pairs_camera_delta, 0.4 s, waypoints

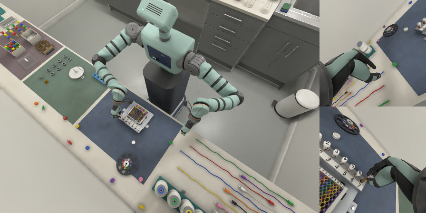R -285 59 992, 3 38 92, -59 75 -30, 6, tips 12 29 104, 20 46 106, 5 51 105. L 142 138 828, 2 38 92, 52 -79 32, 7, tips 13 -25 104, 13 -53 106, 6 -37 62. Base. Camera 1012, -2 -38 -92

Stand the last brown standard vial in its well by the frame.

R: position x=+1 y=+6 z=+15 grip=-6 thumb thumb_x=+0 thumb_y=+5 thumb_z=-1 index index_x=+0 index_y=-2 index_z=-1 middle middle_x=+0 middle_y=-3 middle_z=-1 | L: position x=+0 y=+0 z=+0 rotation rx=+0.0 ry=+0.1 rz=+0.0 grip=+1 thumb thumb_x=+0 thumb_y=+0 thumb_z=+0 index index_x=+0 index_y=+0 index_z=+0 middle middle_x=+0 middle_y=+0 middle_z=+0 | base forward=+0 left=+0 turn_left=+0.0
